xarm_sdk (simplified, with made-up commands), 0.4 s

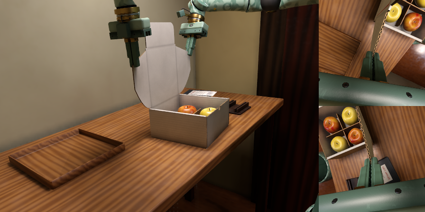R 622 -127 264, 6 41 -91, 99 -17 -1, 2. L 627 232 270, -1 -8 -100, -99 -15 2, 2. Base. Camera 174 809 352, 52 -80 -29, -85 -53 -6
right.set_servo_cartesian([621.9, -127.3, 263.6, -179.3, -24.7, 79.9])
right.set_gripper_position(15)
left.set_servo_cartesian([626.7, 231.9, 269.9, 179.0, -4.4, -81.6])
left.set_gripper_position(14)
base.move(0.0, 0.0, 0.0)

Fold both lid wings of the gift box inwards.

right.set_servo_cartesian([585.7, -113.8, 264.9, -180.1, -25.4, 56.6])
right.set_gripper_position(0)
left.set_servo_cartesian([593.5, 220.3, 270.2, 180.0, -4.8, -57.7])
left.set_gripper_position(2)
base.move(0.0, -0.2, 0.0)
